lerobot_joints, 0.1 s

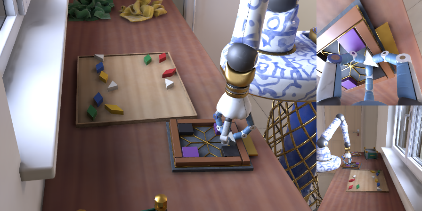R joints -51 39 0 128 1 13 -62, 279 272 27, 0 1 -100, -37 93 1, 20, tips 0 -19 132, 16 8 132, -15 9 132. Torso joints 566. Base. Camera 640 1050 667, -17 -82 -54, -98 18 3
{"j1.pos": -51.1, "j2.pos": 39.0, "j3.pos": -0.1, "j4.pos": 128.1, "j5.pos": 1.0, "j6.pos": 12.6, "j7.pos": -61.7, "grip.pos": 14, "thumb_x.pos": 0.0, "thumb_y.pos": -18.8, "thumb_z.pos": 132.4, "index_x.pos": 15.8, "index_y.pos": 8.2, "index_z.pos": 132.2, "middle_x.pos": -15.1, "middle_y.pos": 8.8, "middle_z.pos": 131.5, "t1.pos": 566.3, "forward.pos": 0.0, "left.pos": 0.0, "turn_left.pos": 0.0}

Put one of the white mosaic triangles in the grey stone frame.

{"j1.pos": -51.2, "j2.pos": 39.0, "j3.pos": -0.1, "j4.pos": 128.1, "j5.pos": 1.0, "j6.pos": 12.6, "j7.pos": -61.7, "grip.pos": 12, "thumb_x.pos": 0.0, "thumb_y.pos": -17.8, "thumb_z.pos": 132.4, "index_x.pos": 14.8, "index_y.pos": 8.2, "index_z.pos": 132.2, "middle_x.pos": -14.1, "middle_y.pos": 8.8, "middle_z.pos": 131.5, "t1.pos": 566.3, "forward.pos": 0.1, "left.pos": 0.0, "turn_left.pos": 0.0}
